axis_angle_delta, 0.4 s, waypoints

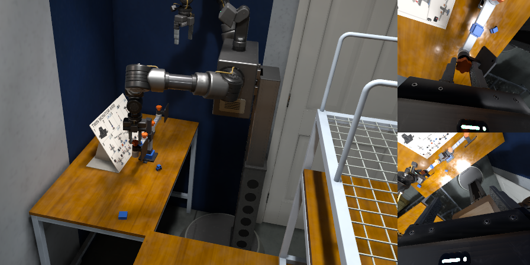R 330 -81 1481, 0 0 -100, -40 -92 0, 110. L 498 204 1028, 0 0 -100, -99 -17 0, 32. Base. Camera 34 1718 2013, 9 -86 -50, -99 -14 7

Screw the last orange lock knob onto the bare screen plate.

right position: 0.0 0.0 0.0
left position: 0.0 0.0 0.0; rotation: 0.00 0.00 -1.00 52.3; gripper: 0.0
base: 0.0 0.0 0.0
